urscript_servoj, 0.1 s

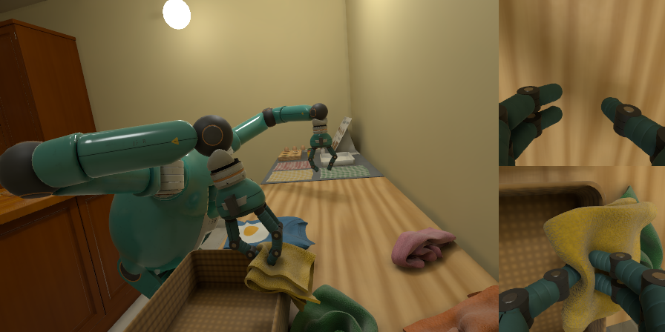R joints 119 129 -79 124 104 -77 24, 405 -449 903, 27 1 -96, 96 0 27, 5, tips 0 -8 145, 12 14 147, -12 15 146. L joints 136 81 -95 98 -71 88 42, 536 278 900, 0 0 -100, 100 -2 0, 35, tips 0 26 145, 12 -26 147, -12 -25 147. Torso joints 322. Base. Camera 512 -887 1156, -24 95 -18, 97 22 -12
servoj([2.0715, 2.2465, -1.3870, 2.1691, 1.8115, -1.3418, 0.4143]) # right
rq_move(244) # right
set_thumb([0.000, -0.008, 0.145]) # right
set_index([0.012, 0.014, 0.147]) # right
set_middle([-0.012, 0.015, 0.146]) # right
servoj([2.3718, 1.4199, -1.6512, 1.7050, -1.2382, 1.5426, 0.7409]) # left
rq_move(185) # left
set_thumb([0.000, 0.026, 0.145]) # left
set_index([0.012, -0.026, 0.147]) # left
set_middle([-0.012, -0.025, 0.147]) # left
set_torso([0.322])
set_base([0.000, 0.000, 0.0000])

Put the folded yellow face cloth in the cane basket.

servoj([2.0692, 2.2659, -1.3879, 2.1836, 1.8154, -1.3392, 0.4102]) # right
rq_move(255) # right
set_thumb([0.000, 0.007, 0.137]) # right
set_index([0.012, 0.001, 0.141]) # right
set_middle([-0.012, 0.003, 0.142]) # right
set_thumb([0.000, 0.027, 0.146]) # left
set_middle([-0.012, -0.026, 0.147]) # left
set_base([0.000, 0.000, -0.0001])
